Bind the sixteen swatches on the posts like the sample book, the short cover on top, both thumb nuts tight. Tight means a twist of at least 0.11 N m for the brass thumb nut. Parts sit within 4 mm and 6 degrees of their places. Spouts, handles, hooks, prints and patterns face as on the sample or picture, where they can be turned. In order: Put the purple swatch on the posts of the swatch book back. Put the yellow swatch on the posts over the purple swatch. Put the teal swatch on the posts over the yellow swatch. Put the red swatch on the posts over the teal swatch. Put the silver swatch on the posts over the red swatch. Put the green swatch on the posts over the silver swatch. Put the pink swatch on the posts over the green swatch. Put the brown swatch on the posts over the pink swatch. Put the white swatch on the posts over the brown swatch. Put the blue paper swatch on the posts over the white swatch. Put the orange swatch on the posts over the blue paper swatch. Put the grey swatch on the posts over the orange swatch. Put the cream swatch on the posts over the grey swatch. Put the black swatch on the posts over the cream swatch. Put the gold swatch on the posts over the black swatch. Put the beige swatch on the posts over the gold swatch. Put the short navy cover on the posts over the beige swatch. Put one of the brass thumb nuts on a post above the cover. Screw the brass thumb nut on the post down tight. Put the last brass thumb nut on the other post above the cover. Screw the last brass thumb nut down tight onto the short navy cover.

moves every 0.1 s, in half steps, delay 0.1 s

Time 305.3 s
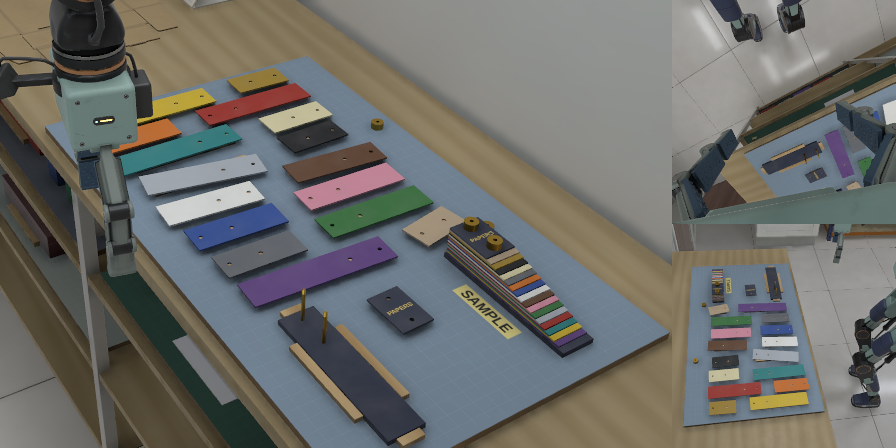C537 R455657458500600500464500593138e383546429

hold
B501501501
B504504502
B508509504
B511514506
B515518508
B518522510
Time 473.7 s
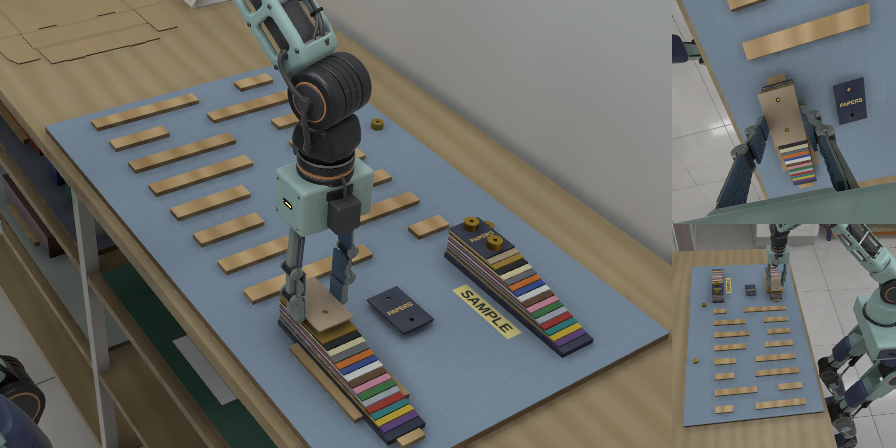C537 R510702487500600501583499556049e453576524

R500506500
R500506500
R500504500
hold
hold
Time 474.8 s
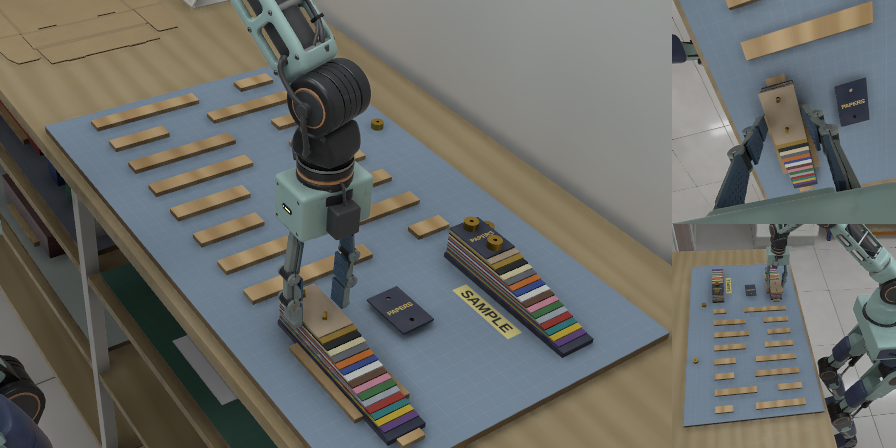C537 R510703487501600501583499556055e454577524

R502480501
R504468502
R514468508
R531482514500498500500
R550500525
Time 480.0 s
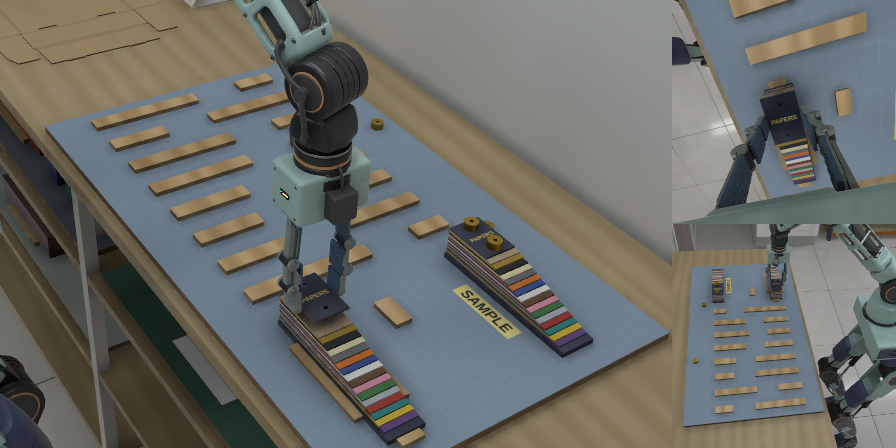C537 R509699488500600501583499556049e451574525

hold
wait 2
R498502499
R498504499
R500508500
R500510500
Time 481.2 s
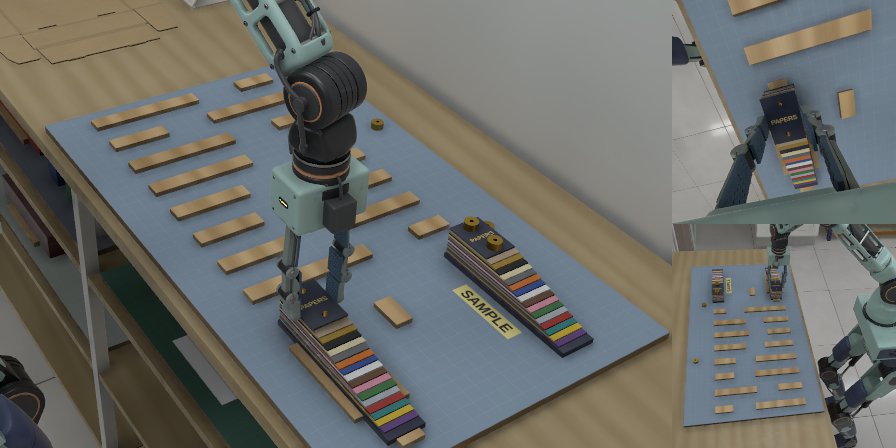C537 R509702488500600501583499556049e453575524

hold
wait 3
R502500501500500500510
R502500501500500500506
R500500500
hold
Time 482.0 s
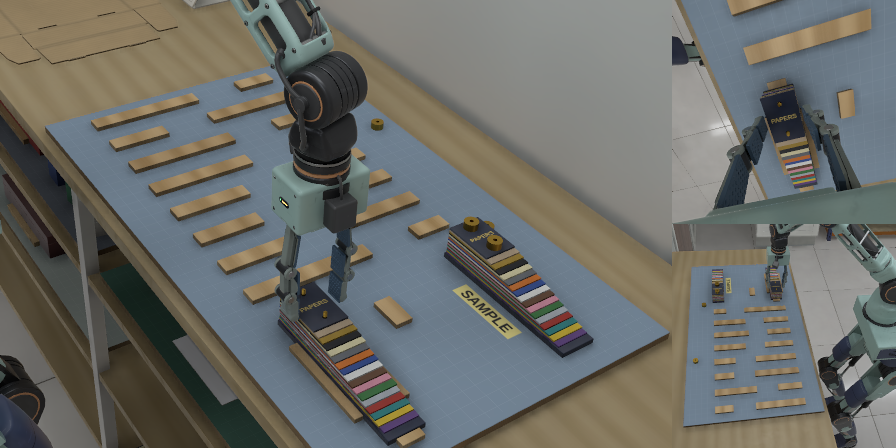C537 R509702488500600501583499556055e453575524

R500496500
R500490500
R502480501
R503470504500498500500
R512470511501490498500
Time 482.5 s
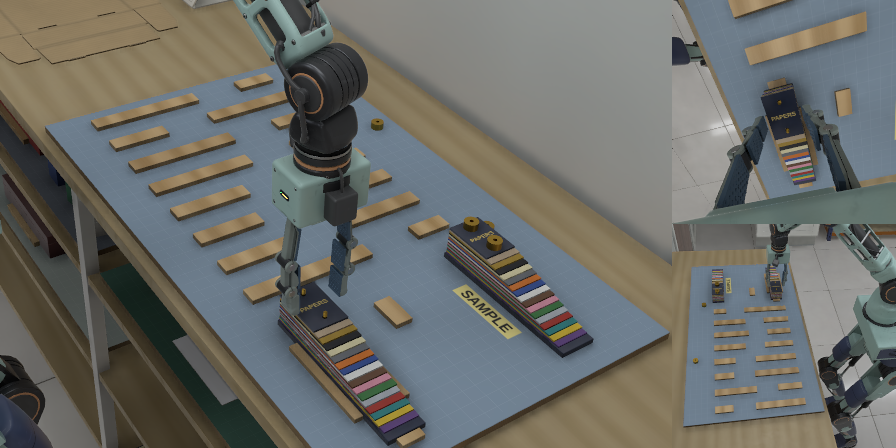C537 R509699488501600501583499556055e452574524

R529482527504478497500
R545496543505464496477
R561502555505452491500
R571500566505446487500
R573500571505442487500
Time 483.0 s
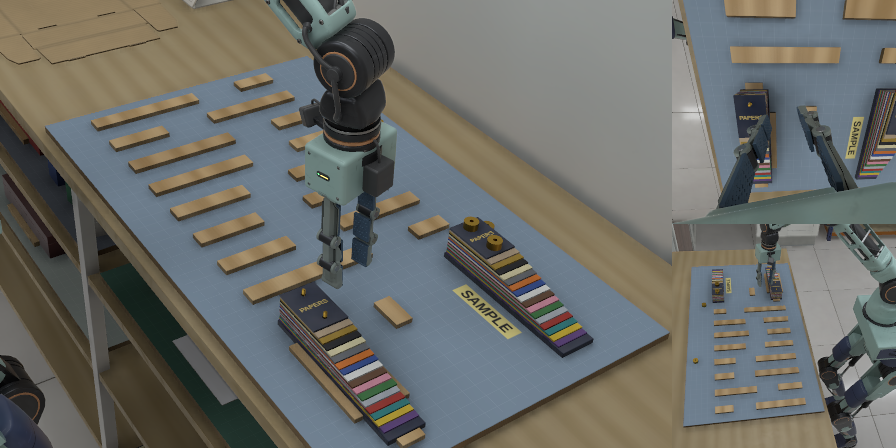C537 R521695499505600505561493579037e451574524

R575502572503440486500
R576502570504440484500
R575500572502440483500
R574500569501442482500
R575500572501442480500e524534502
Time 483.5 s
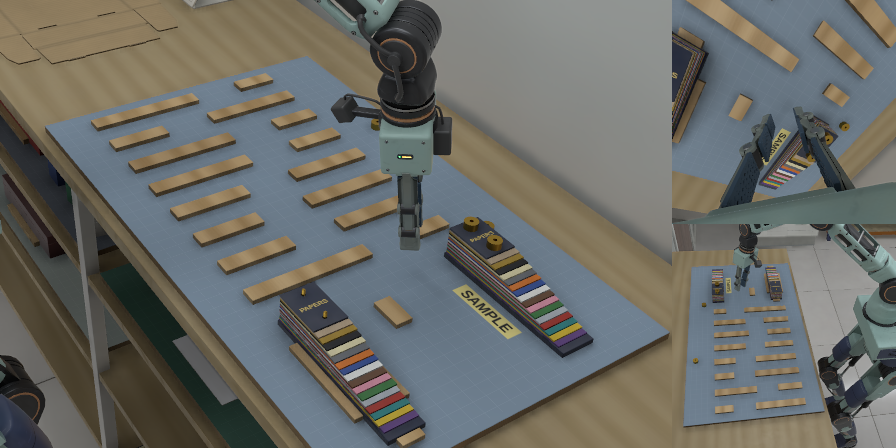C537 R542695519514598512507487599032e457580523

R574500569500444479500
R574500569498444478500
R574500569498444478500
R570500565497448480500
R559502555496458482500
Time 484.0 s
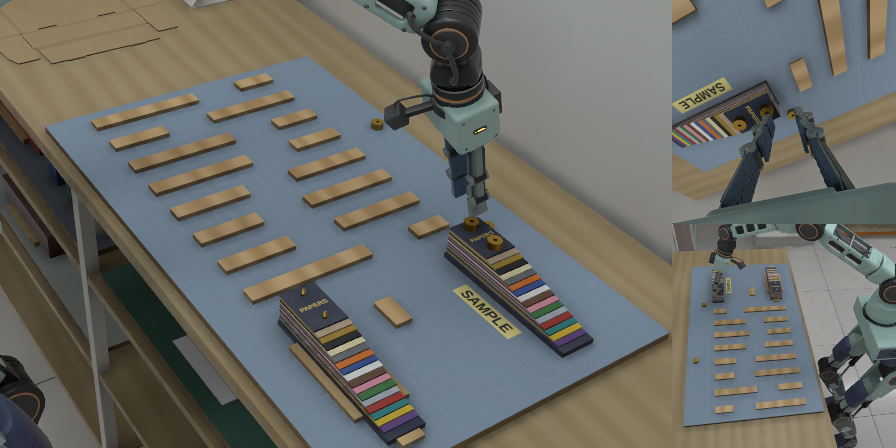C537 R562695538523595521452492588032e465592523

R544502540497470485500
R525500525499484490500
R512500511501494494500
hold
R501502498
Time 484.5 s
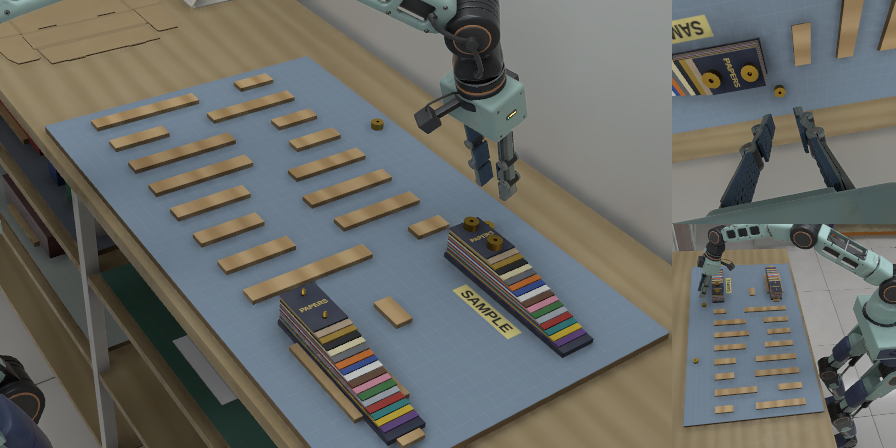C537 R570696546527593523436499577032e469601523

R500506500500500500500
R500516500
R500528500
R500534500
R498534499
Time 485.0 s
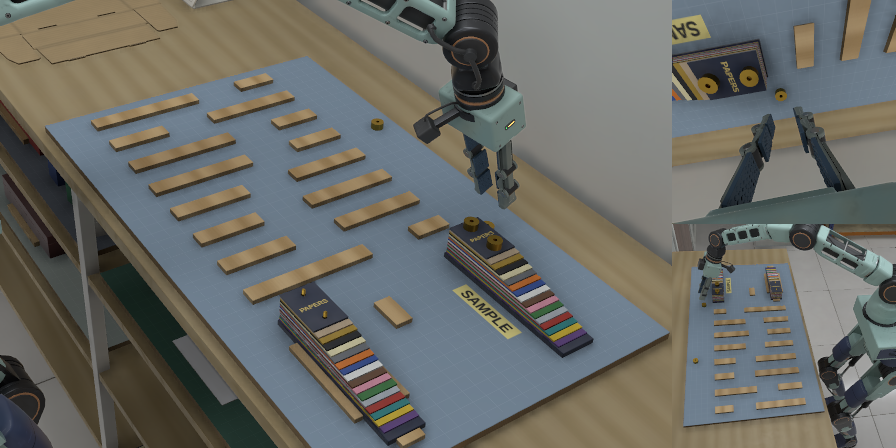C537 R571700545527593523436499577032e470603523

R500526500
R500516500
R500508500
hold
R500500500
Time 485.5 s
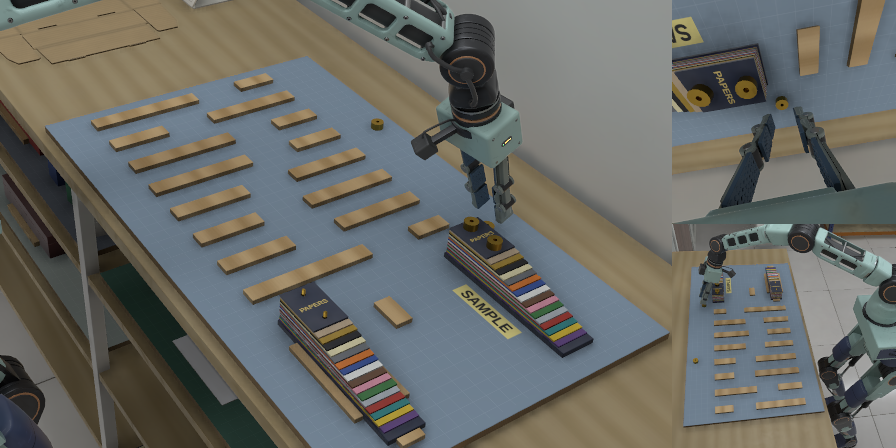C537 R570705545527593524436499577032e471606523

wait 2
R500502500
R500506500
R499516502
R501524503
R502528501
R500528500
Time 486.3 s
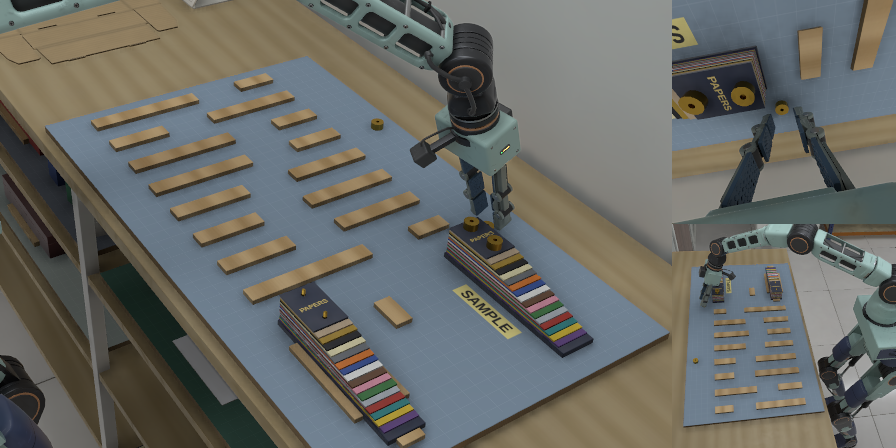C537 R571709546527593523436499577032e471608523

R498520499
R500508500
R500502500
hold
R500500500500500500483
R500500500
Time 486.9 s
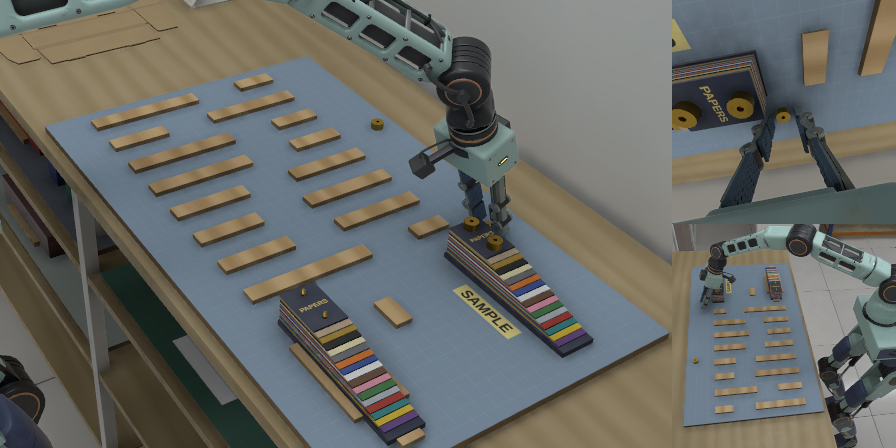C537 R571712546527593524436499577032e472610523

hold
hold
hold
R500500500500498500493
R500500500500498500504
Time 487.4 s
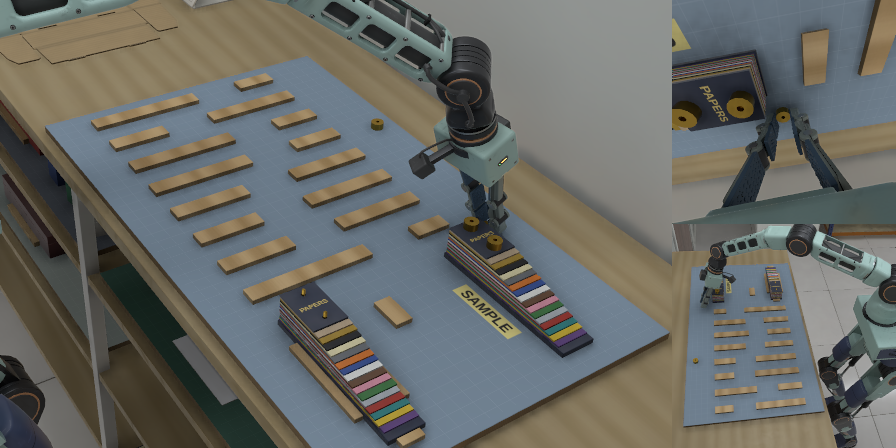C537 R571712546527593524436499577020e472610523

hold
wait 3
R500494500
R500484500
R498460499
R496440495498496499500
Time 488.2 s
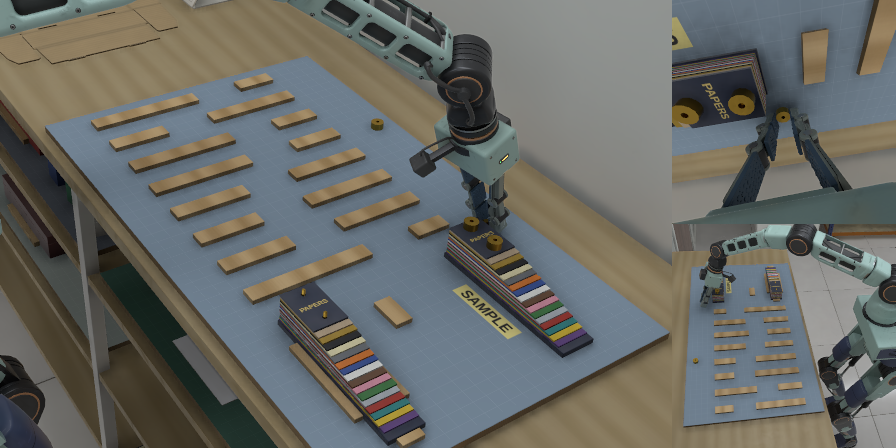C537 R571711546527593524435499576020e472609523

R485428485495486502500
R476430473492476502500
R462450457486460504500
R451472444484446505500
R445492438486440506500
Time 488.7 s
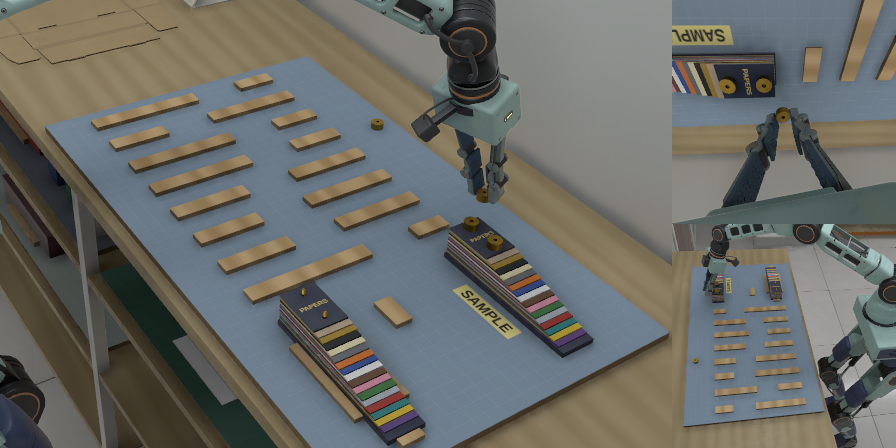C537 R565694540522595522422504562020e468597520

R442498435487436507500e492478468
R442500435489436508500
R442500435489434508500
R442500435492434507500
R442500435496434507500
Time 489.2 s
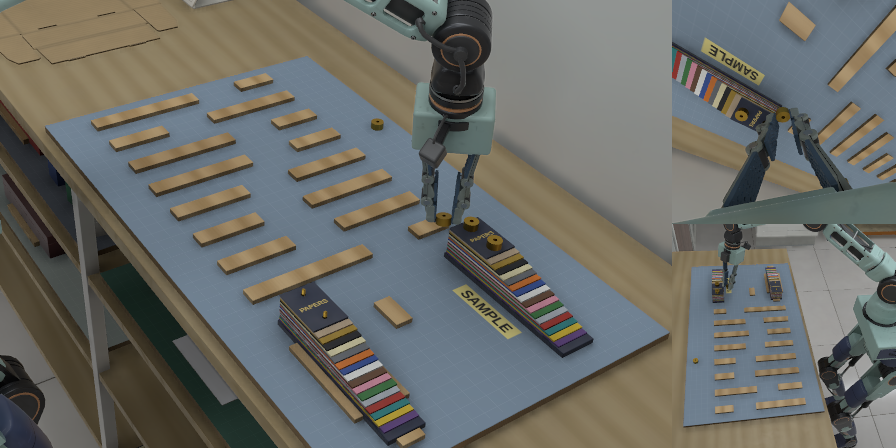C537 R549693522505598518400504506020e465590510

R442500435498434508500
R442500435500434509500
R441500437501434510500
R442500435503434511500
R442500435505434512500
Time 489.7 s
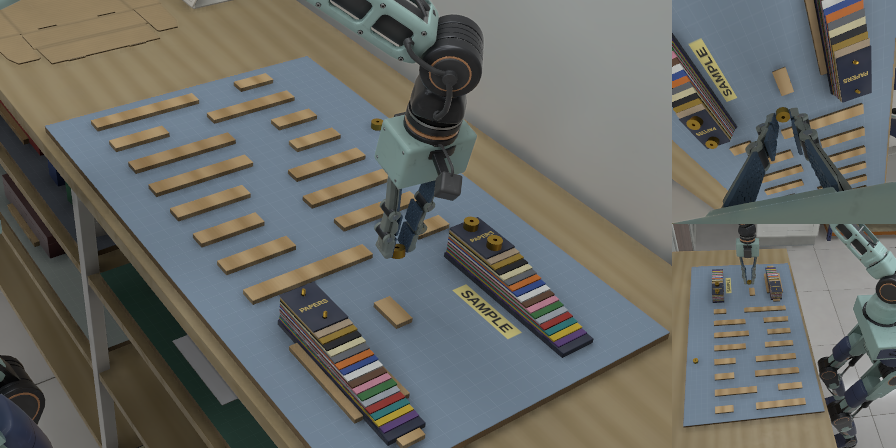C537 R533693505488598515416498446020e462586499

R443500437509434512500
R445500438512438511500
R447500442512444511500
R458504455509456509500
R471510469507468508500e497510471
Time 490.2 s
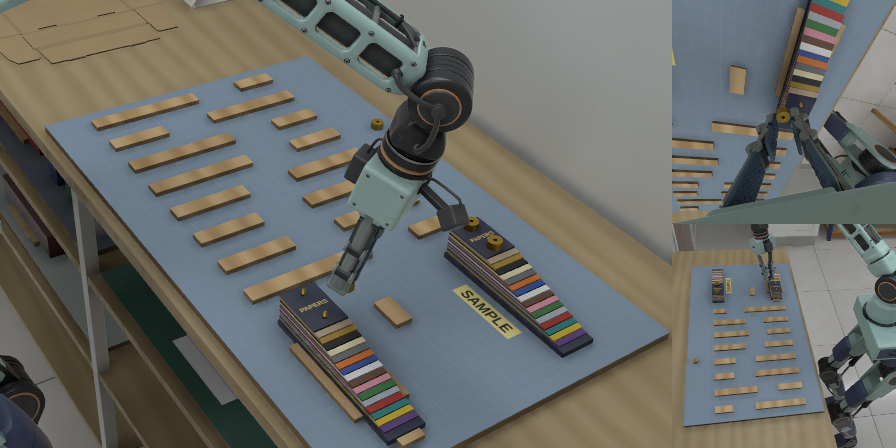C537 R517693487471595511461499408020e460586488

R484514483504482505500e499512472
R493516492502494501500e501510482
R498512499e500508487
R500508500e501506489
Re501502494
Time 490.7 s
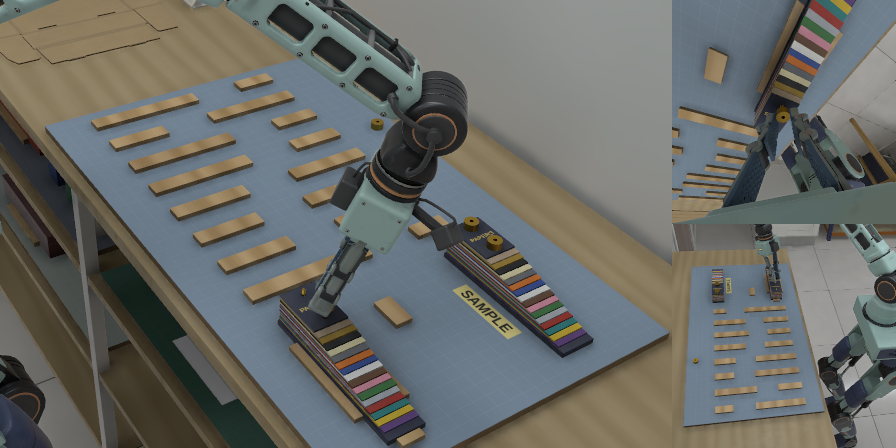C537 R513697483466594509476501403020e460589482

hold
hold
hold
R500502500
R502506501e501506494
R502508501e501510489
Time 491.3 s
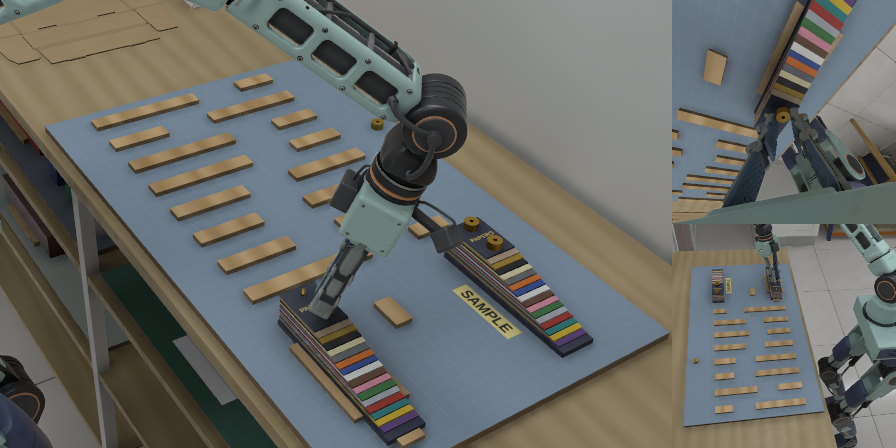C537 R513697483467594509476501403020e460589482

R500506500e500508487
R498506499e501506489
R500508500
R500508500
R500500500
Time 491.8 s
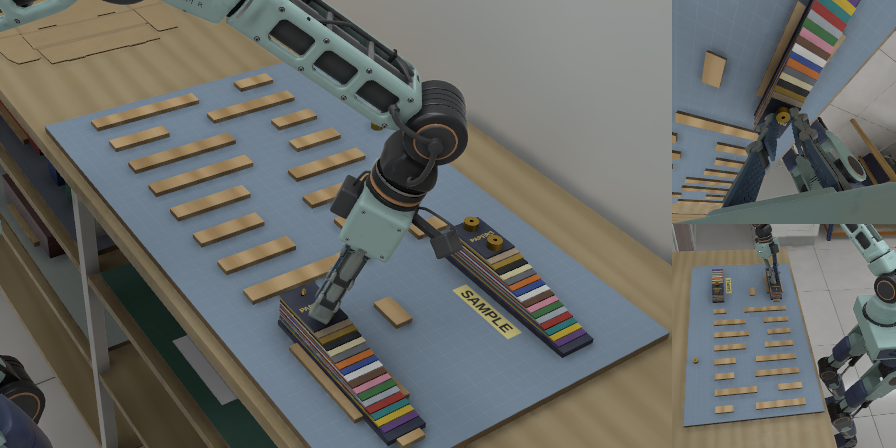C537 R513699483467594509476501403020e460591479

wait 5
R500500500500500500510
R500500500500500500508
hold
hold
hold
